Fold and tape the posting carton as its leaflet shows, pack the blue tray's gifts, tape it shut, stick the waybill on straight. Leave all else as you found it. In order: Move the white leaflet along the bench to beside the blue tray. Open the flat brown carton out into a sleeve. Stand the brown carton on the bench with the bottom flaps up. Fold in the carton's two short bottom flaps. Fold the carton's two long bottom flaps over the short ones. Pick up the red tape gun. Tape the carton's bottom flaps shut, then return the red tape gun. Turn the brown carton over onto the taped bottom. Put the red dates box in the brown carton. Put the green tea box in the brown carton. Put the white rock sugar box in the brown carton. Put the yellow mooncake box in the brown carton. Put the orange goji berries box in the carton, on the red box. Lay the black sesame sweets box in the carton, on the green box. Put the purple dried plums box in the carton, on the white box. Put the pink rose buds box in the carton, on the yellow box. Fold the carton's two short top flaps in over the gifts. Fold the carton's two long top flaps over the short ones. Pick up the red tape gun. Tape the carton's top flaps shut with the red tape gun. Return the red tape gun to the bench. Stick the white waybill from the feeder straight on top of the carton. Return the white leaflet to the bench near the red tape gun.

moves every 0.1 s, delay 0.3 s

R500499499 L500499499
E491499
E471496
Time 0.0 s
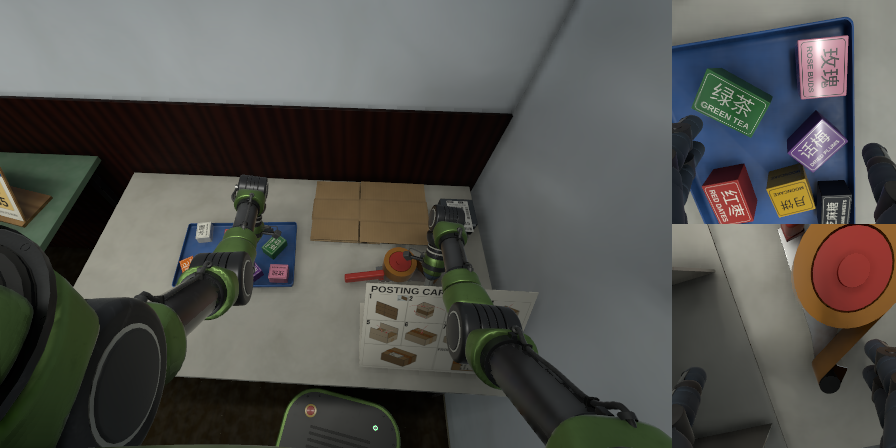C557 R567728347500600500522500597126t500425646i512574647m488574647e562641284 L439728373500600500478500403126t500575645i512426647m488426647e446640309 E513557

E451494
E447493
E463495
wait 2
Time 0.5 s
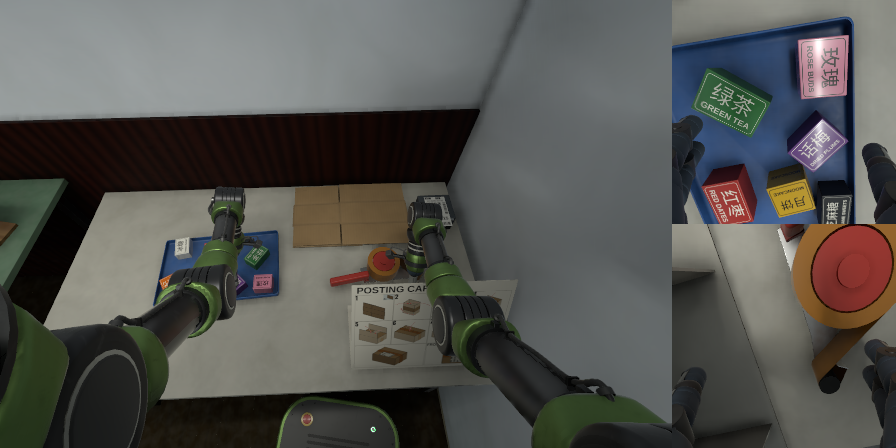C556 R548728356500600500507500600126t500425646i512574647m488574647e553641293 L417728361500600500493500400126t500575645i512426647m488426647e435641300 E504556

hold
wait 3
R501496509503498500500
R500493520506497501500
R499491527512498504500
R498491527516500506500
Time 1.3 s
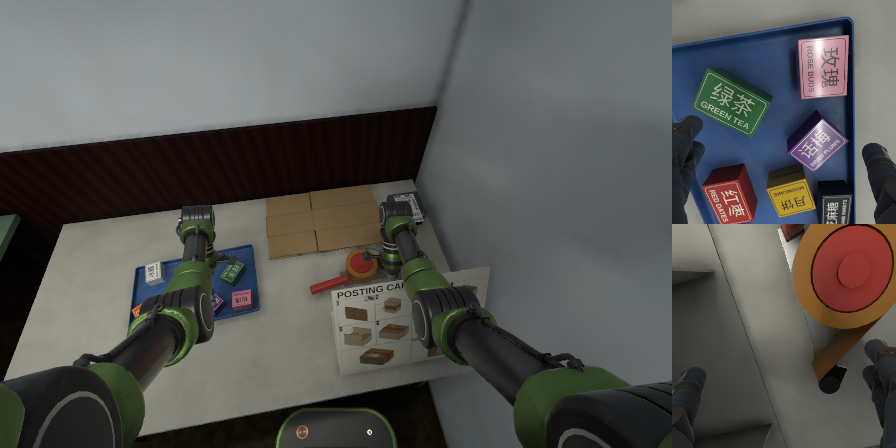C555 R540728359500600500500500600126t500425646i512574647m488574647e549641297 L409728355500600500500500400126t500575645i512426647m488426647e430641295 E500555

R499493518512502503500
R501494509505502498500 L501498498
R501497502500501496500
R501498500
hold
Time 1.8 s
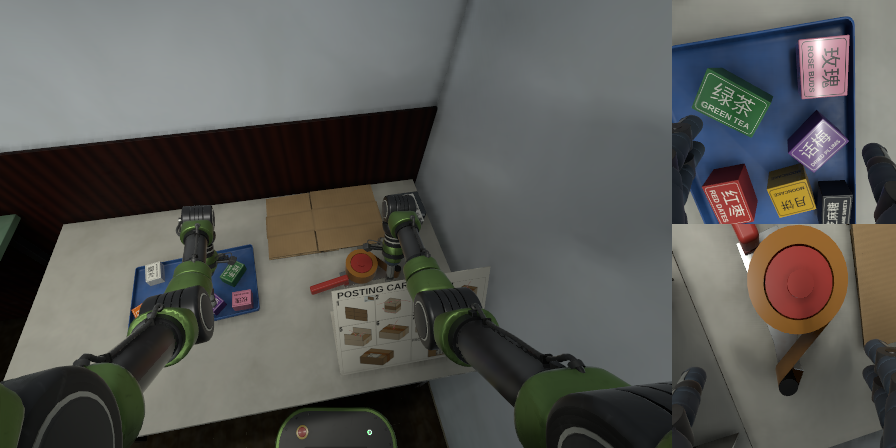C555 R539725369495599515499484599126t500425646i512574647m488574647e550642296 L409728355500600500500500400126t500575645i512426647m488426647e431641295 E500555

hold
hold
hold
hold
R500499498
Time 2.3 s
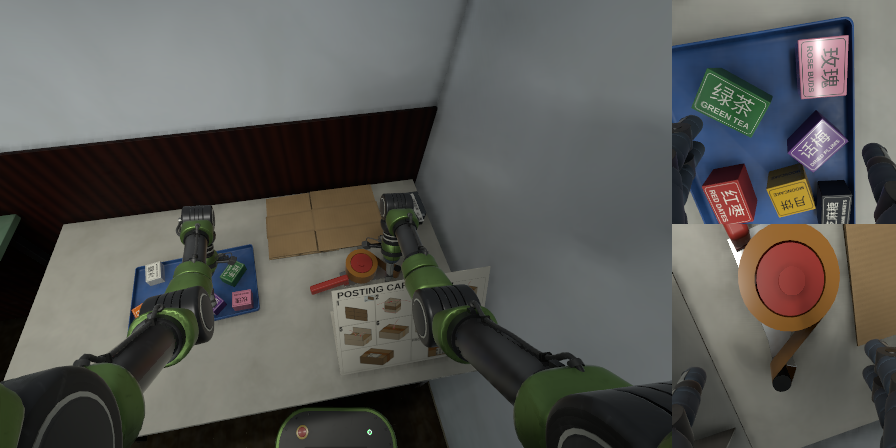C555 R539725370499599515499485599126t500425646i512574647m488574647e549641297 L409728355500600500500500400126t500575645i512426647m488426647e431641295 E500555

R501499498
hold
R501499498
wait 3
B499504505
B496516517
B492530533
B489540545
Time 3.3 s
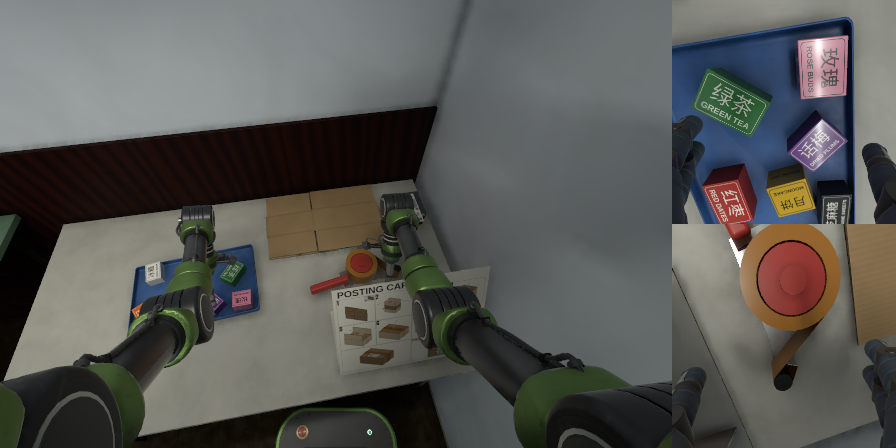C555 R539725370499599515499485599126t500425646i512574647m488574647e549641297 L409728355500600500500500400126t500575645i512426647m488426647e431641295 E500555

R492496497 B489543548
B491537540
B494524526
hold
hold
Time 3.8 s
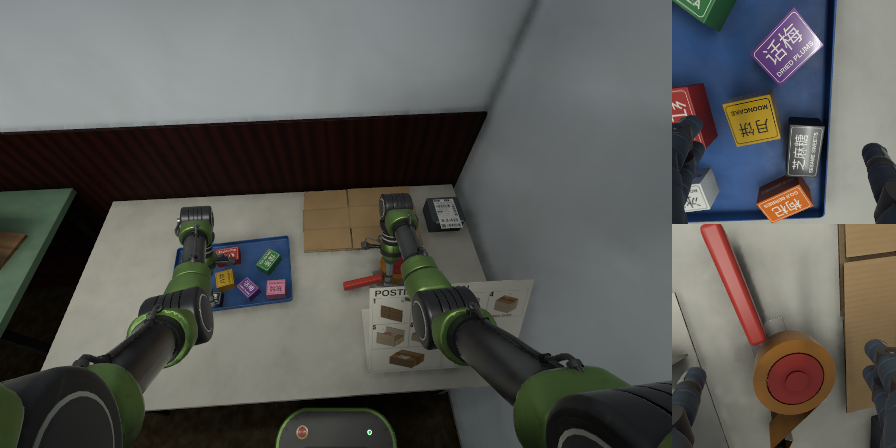C555 R540724370499599515499485599126t500425646i512574647m488574647e548641296 L409729355501600500500500400126t500575645i512426647m488426647e429641293 E500555

hold
hold
hold
hold
hold
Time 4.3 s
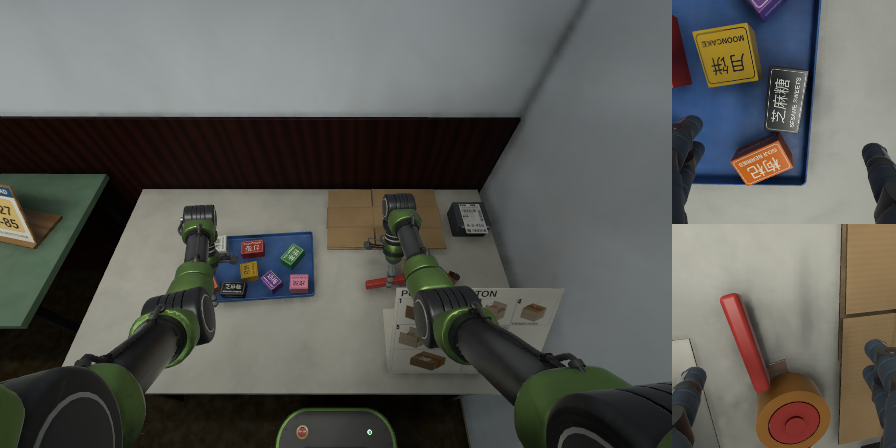C555 R540725370499599515499485599126t500425646i512574647m488574647e548641297 L409728356499600500500500400126t500575645i512426647m488426647e430641295 E500555

hold
hold
hold
hold
hold
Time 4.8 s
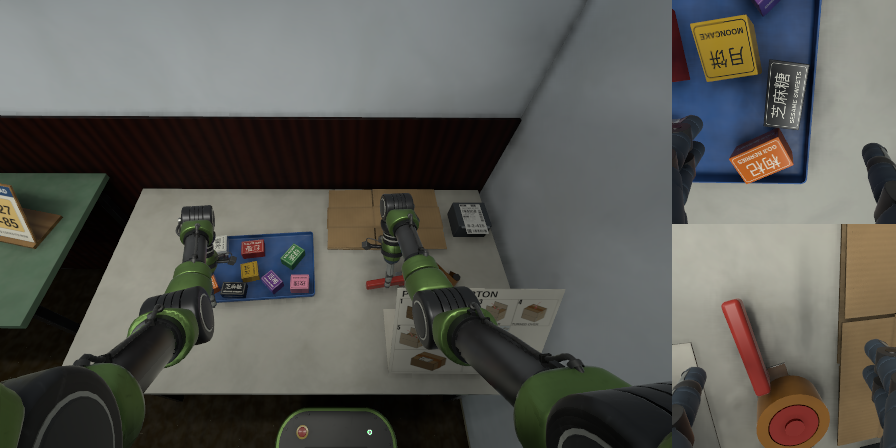C555 R540724370499599515499485599126t500425646i512574647m488574647e551641297 L410729355501600500500500400126t500575645i512426647m488426647e432641295 E500555

R501490510503499500500 L512499504500506497500t500493500i500507500m500507500
R503480524505499499500 L527498509500513495500t500488500i500512500m500512500
R506468540508498499500 L544496515500522493500t500488500i500511500m500511500
R508460548510497499500 L555494516500527492500t500489500i500511500m500511500
R509454551511497499500 L561492515499530492500t500489500i500511500m500511500
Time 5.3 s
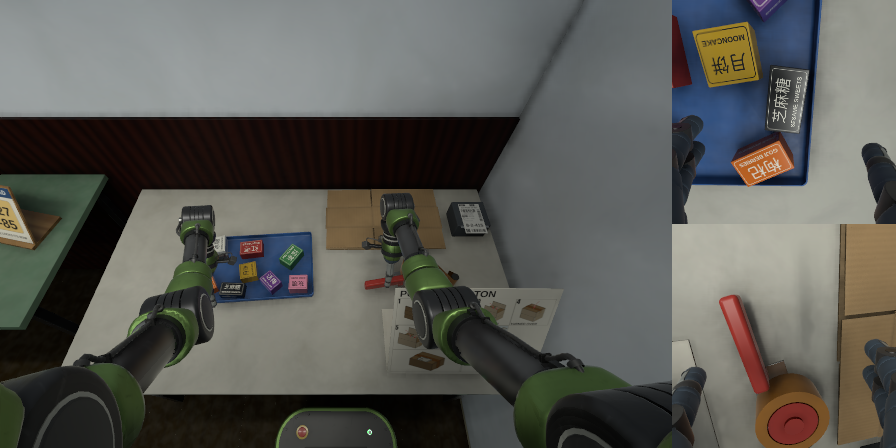C555 R539724371499599516499484599126t500425646i512574647m488574647e549641297 L410728356501600500498500400126t500573646i512428647m488428647e431641295 E500555

R509451551511498499500 L562491512498531493500t500489500i500511500m500511500
R508448549510498499500 L562489510497532494500t500489500i500511500m500511500
R508446547510498499500 L561487508497532495500t500489500i500511500m500511500
R507444546510498499500 L561485506497532495500t500489500i500511500m500511500
R508443544510498499500 L561483504498531496500t500489500i500511500m500511500
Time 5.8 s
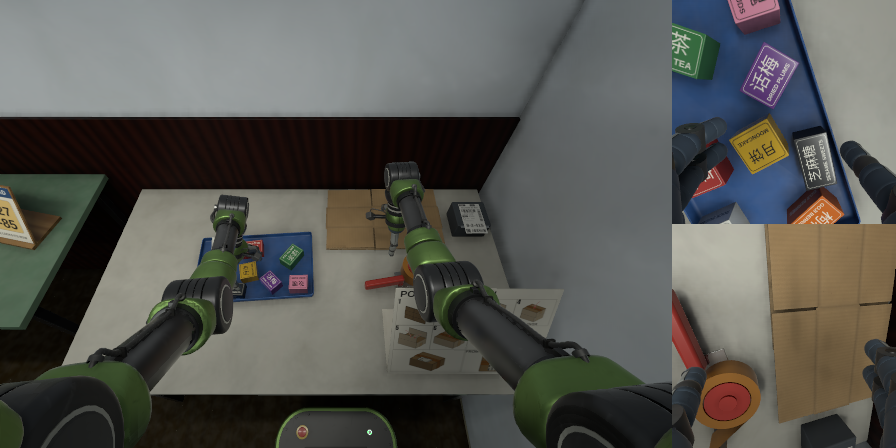C555 R542707392500595530495470595126t500425646i512574647m488574647e549633306 L433726362511599496459501409091t500554646i512447647m488447647e440638300 E500555

R508441541510498499500 L562481502498531496500t500489500i500512500m500512500
R508440539510498499500 L562479501499531497500t500488500i500512500m500512500
R507438536510498499500 L563477500499531497500i500508500m500508500
R506437534510498499500 L563476499499530496500t500493498i500505499m500505499
R505435532509499498500 L564475498499530496500t500496500i500503500m500503500
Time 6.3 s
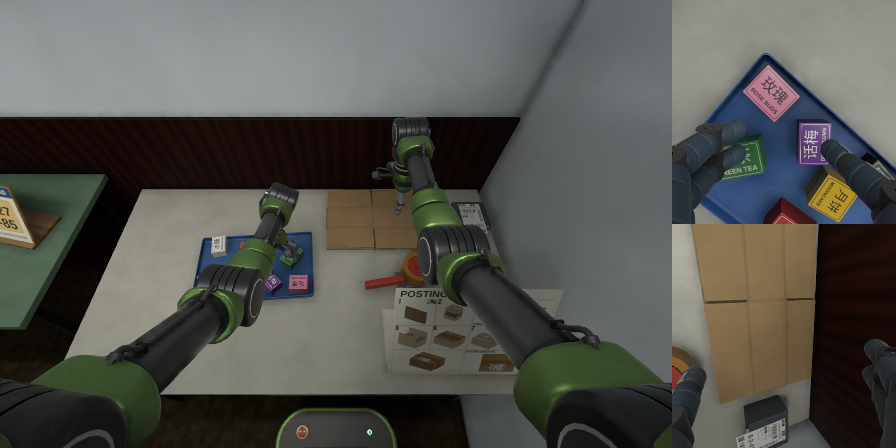C555 R546679415500589545491455589126t500425646i512574647m488574647e550618319 L464719366513598484418502443054t500536646i512465647m488465647e458634304 E500555

R505434530509499498500 L563474496500530496500t500494499i500505499m500505499
R504433527510499498500 L564472494501530496500t500487497i500510498m500510498
R504432524510499498500 L564471493501529495500t500498500i500502500m500502500
R503430522510500498500 L565469491502529495500t500503501
R502430520510500498500 L565468490503529494500
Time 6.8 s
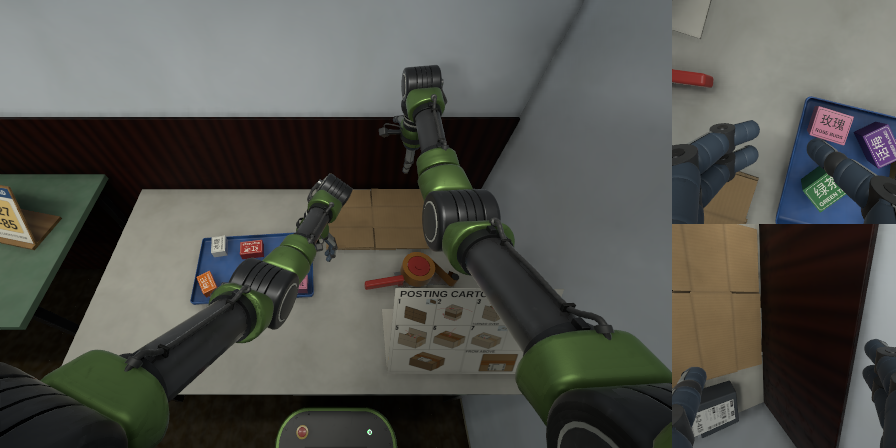C555 R548654430500583556488444582126t500425646i512574647m488574647e551607326 L489709366509597478402505483038t500527645i512472647m488472647e470631303 E500555

R501430518510501499500 L565468487503529494500
R500430516510501499500 L564468486503529493500
R500429513511501499500 L563467484504529493500t500501500
R500429511511502499500 L562467482505529493500
R499429509512502500500 L562468479506530493500
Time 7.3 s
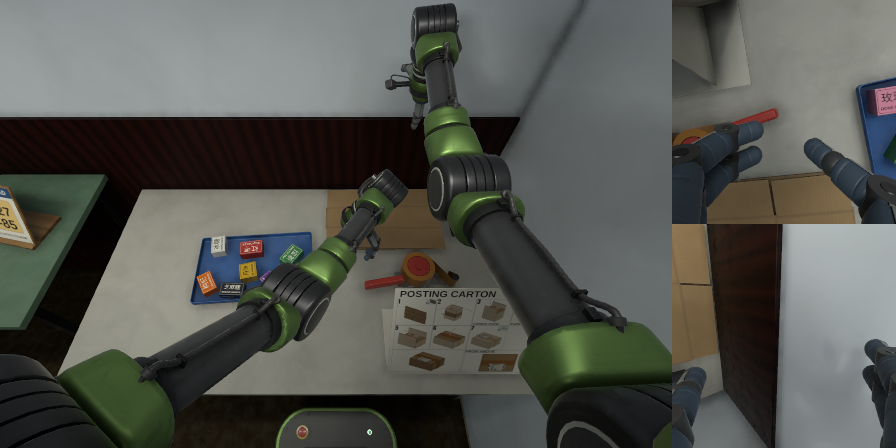C555 R550623441502573568486433573126t500425646i512574647m488574647e550593332 L519696362506597477405513528034t500526645i512475646m488475646e483629298 E500555

R499428508512503502500 L562470476506530493500
R499428506513503503500 L562473474506530493500
R499426504514504504500 L561476472507530494500
R500427503514505505500 L560481468508531495500
R502427501515505507500 L559486464509531497500
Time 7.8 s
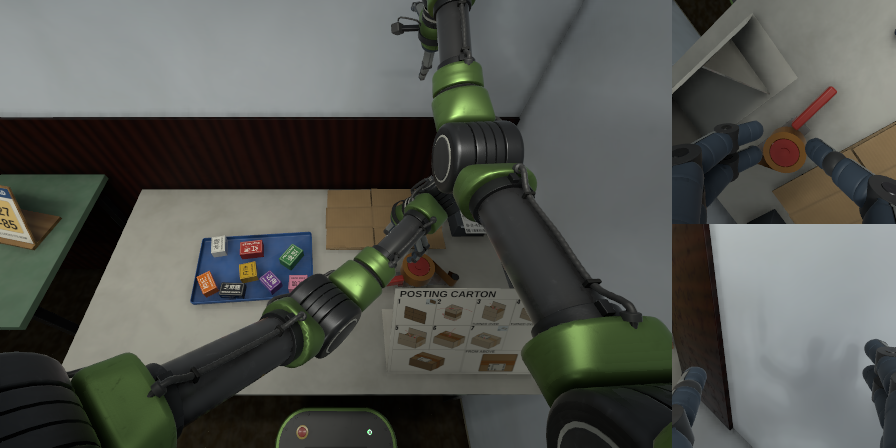C555 R550591447504560580488421560126t500425646i512574647m488574647e550581335 L547682354506598482430517569035t500527645i512475646m488475646e494627291 E500555

R504428500515505510500 L557493460509531499500
R505430499516505511500 L554500457510531501500
R506438498514505511500 L546507459509527502500
R505451498512504510500 L535510464508522502500
R503470498 L520507477505513501500
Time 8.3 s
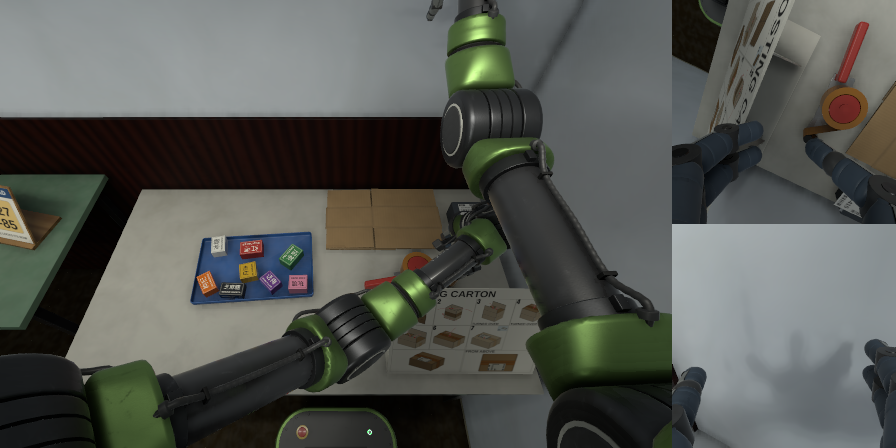C555 R551558450506542590500409542126t500425646i512574647m488574647e551570337 L575675341505599491471510595035t500527645i512475646m488475646e505624282 E500555

R500486499
R498496499501500501500
L498500500500500500500
hold
hold
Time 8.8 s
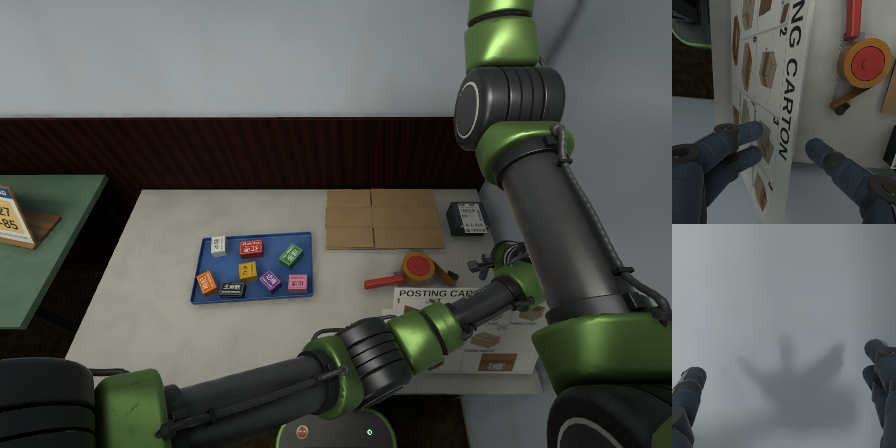C555 R554539450506529596514405528126t500425646i512574647m488574647e553563338 L589678328500600500501500600035t500527645i512475646m488475646e510623274 E500555

hold
hold
L497498498
R496499498
L497498498
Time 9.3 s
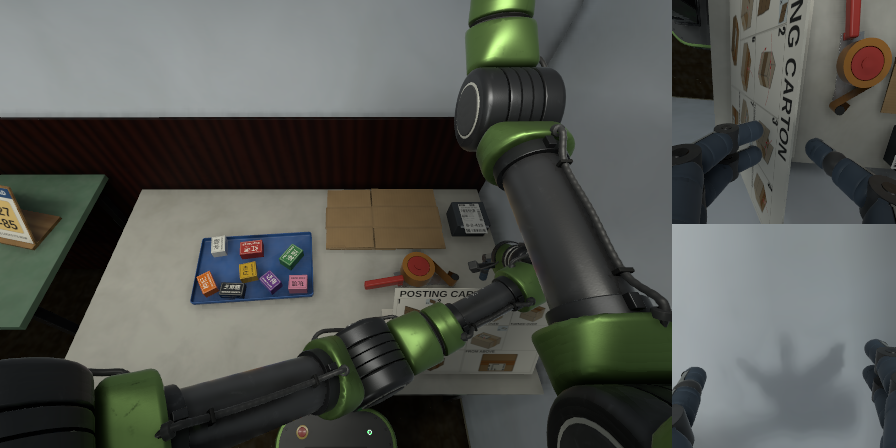C555 R554539450506528596515405527126t500425646i512574647m488574647e553564337 L589678328500600500501500600035t500527645i512475646m488475646e511623273 E500555

R497499497
hold
hold
hold
L499509499
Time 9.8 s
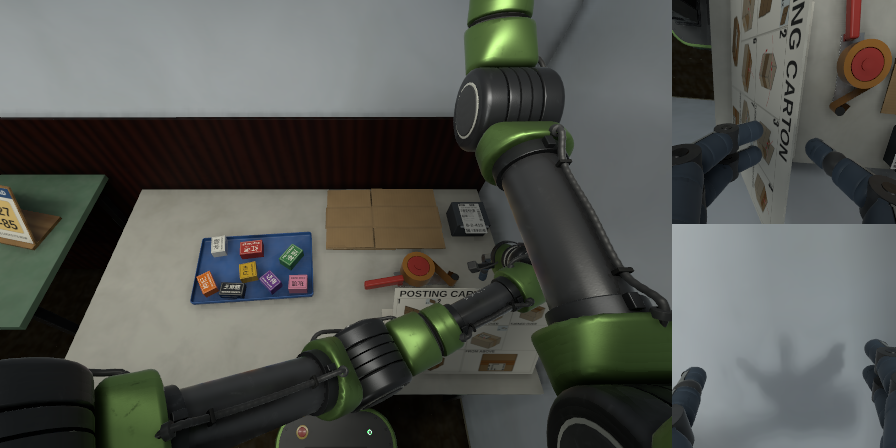C555 R553539450506529596515405527126t500425646i512574647m488574647e553564337 L589677328500600500501500600035t500527645i512475646m488475646e510624273 E500555

L499520500
L498529500
L498529500
L498520499
hold
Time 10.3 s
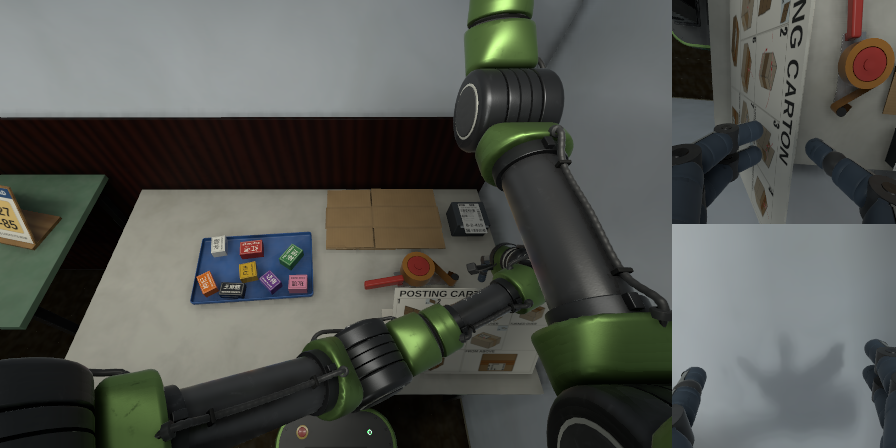C555 R553539450506529596515405527126t500425646i512574647m488574647e553564337 L589682328500600500501500600035t500527645i512475646m488475646e511623273 E500555

hold
hold
hold
Lt500495500i500505500m500505500
hold
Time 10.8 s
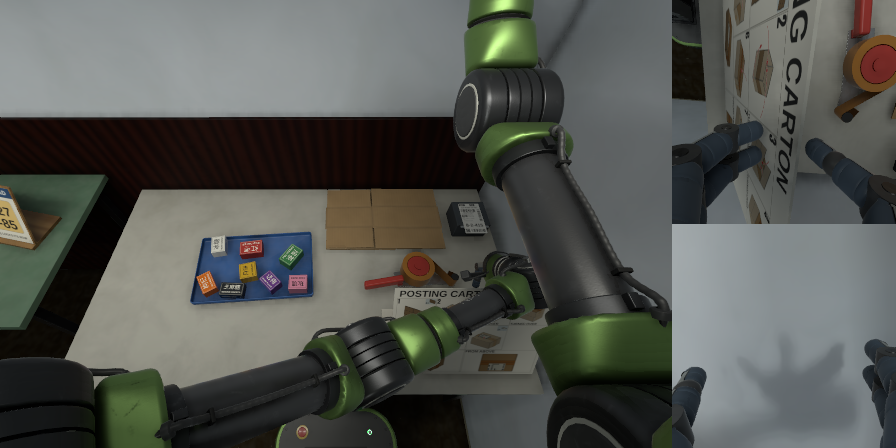C555 R553539450506529596515405527126t500425646i512574647m488574647e553564337 L589689328500600500501500600035t500527645i512475646m488475646e511623274 E500555

Lt500495500i500505500m500505500
Lt500495500i500505500m500505500
Lt500495500i500505500m500505500
Lt500495500i500505500m500505500
Lt500495500i500505500m500505500
Lt500495500i500505500m500505500
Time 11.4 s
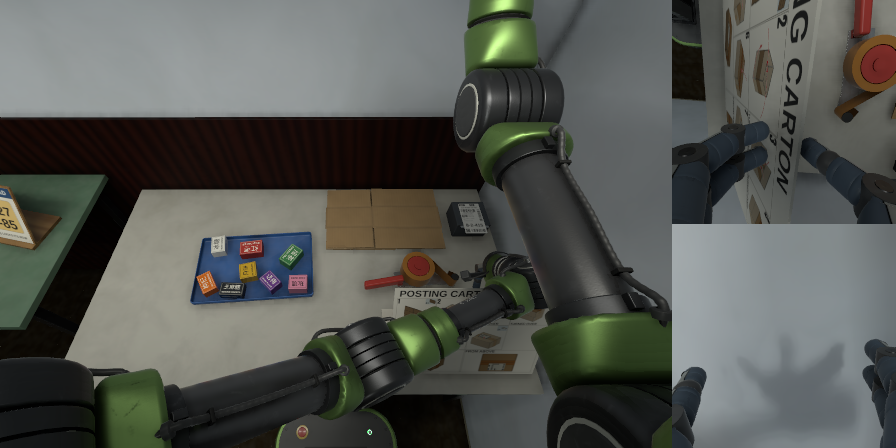C555 R553539450506529596515405527126t500425646i512574647m488574647e553564337 L589689328500600500501500600022t500520645i512481647m488481647e511623273 E500555

Lt500495500i500505500m500505500
Lt500501500i500505500m500505500
Lt500501500i500505500m500505500
Li500505500m500505500
Li500505500m500505500
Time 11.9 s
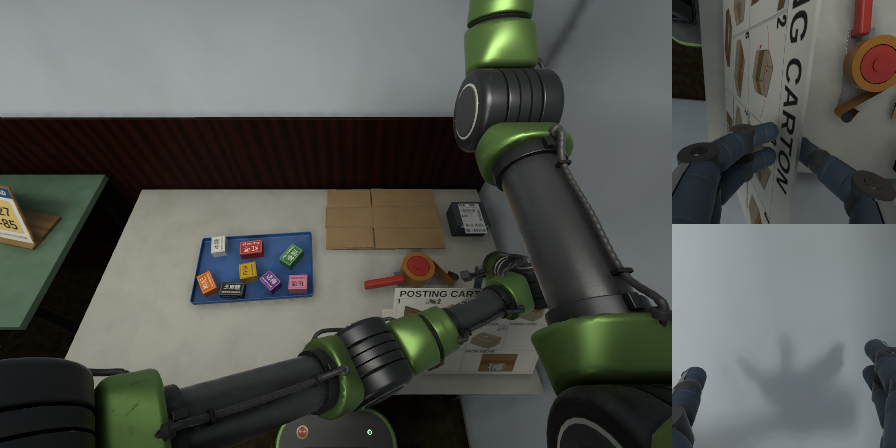C555 R553539450506529596515405527126t500425646i512574647m488574647e553564337 L589689328500600500501500600009t500514646i512487647m488487647e511623273 E500555

Lt500498499i500501499m500501499
Lt500493497i500503498m500503498
Lt500487495i500507496m500507496
L499499499t500485493i500510495m500509495
Lt500487494m500509496
Lm500510496
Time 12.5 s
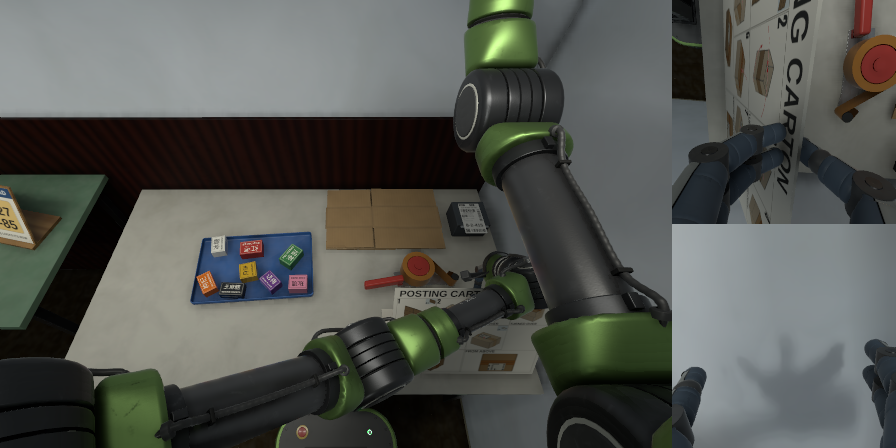C555 R553539450506529596515405527126t500425646i512574647m488574647e553564337 L589689328500600500501500600003t500513645i512493646m488493646e511623273 E500555

hold
L499496493499500500500
L499491484497500500500
L499487475495500500500
L499486469494500500500
L499486467493500500500
L499487465493500500500
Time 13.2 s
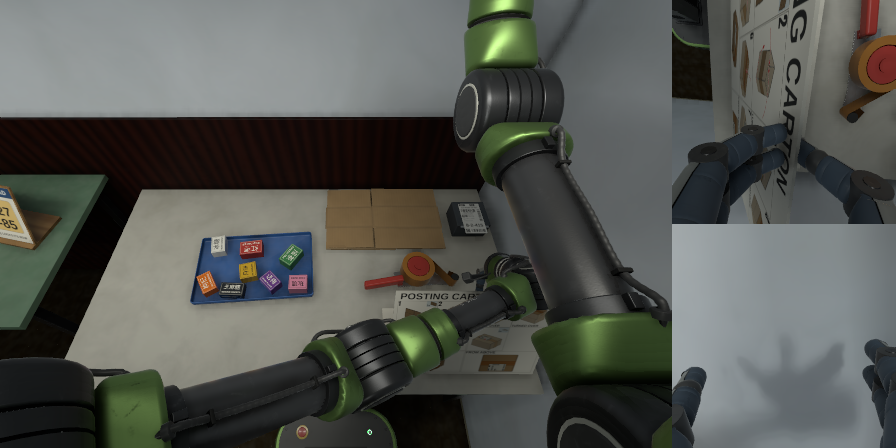C555 R553539450506529596515405527126t500425646i512574647m488574647e553564337 L589687323500600496500504600000t500511644i512494645m488494646e510624272 E500555

L498486467493500500500
L498484469493500500500
L498478476495500500500
L499469484497500500500
L499463491498500500500t500491497m500510495
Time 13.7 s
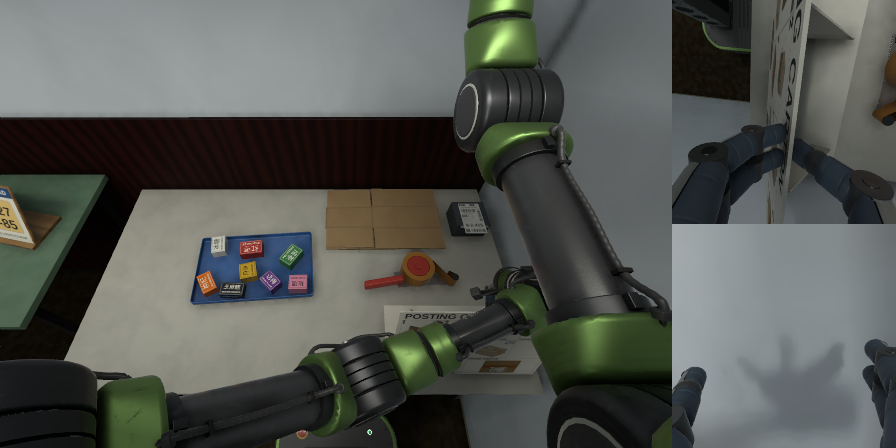C555 R553539450506529596515405527126t500425646i512574647m488574647e553564337 L589681309500599486501514599000t500510643i512494645m488494646e508628268 E500555

L499459495
L499458498
L499458499
L499466499
L499479499
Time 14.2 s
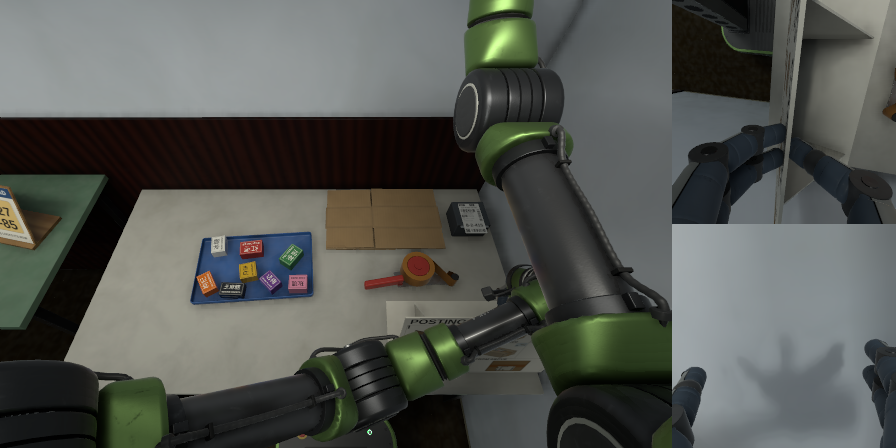C555 R553539450506529596515405527126t500425646i512574647m488574647e553564337 L589666305500599483500517599000t500510644i512494645m488494646e509627267 E500555

hold
hold
hold
R505486493502503501500
R512474487503507502500
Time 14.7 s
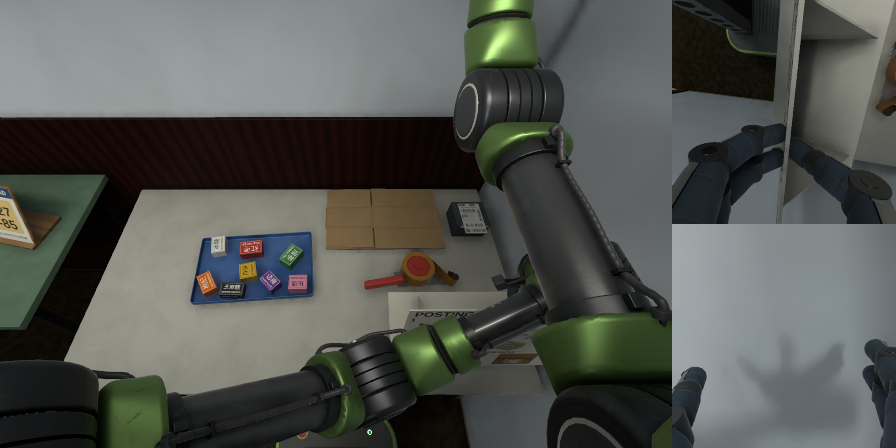C555 R553539450506529596515405527126t500425646i512574647m488574647e553564337 L589657305500598483500517598000t500510644i512494645m488495646e511625268 E500555

R517464483504510503500
R517465482504510504500
R511475487503508503500
R505487493502504501500
hold
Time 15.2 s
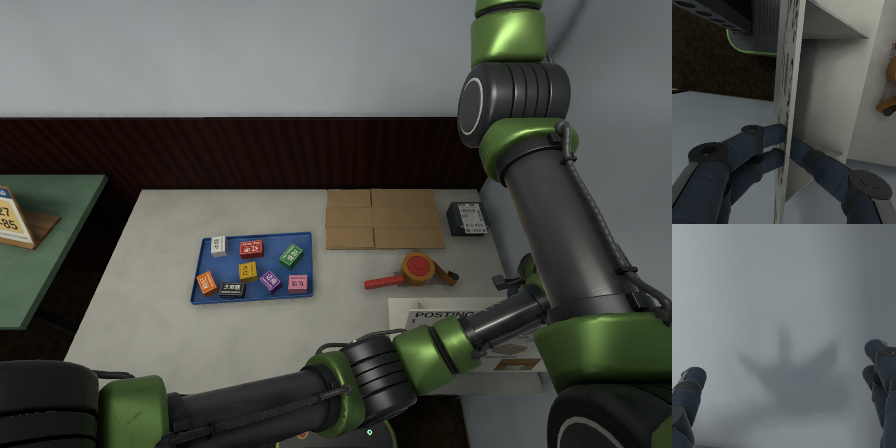C555 R559529446514525596520405522126t500425646i512574647m488574647e554561337 L589657305500598483500517598000t500510644i512494645m488495646e511625268 E500555

hold
hold
hold
R498499497
B501503500
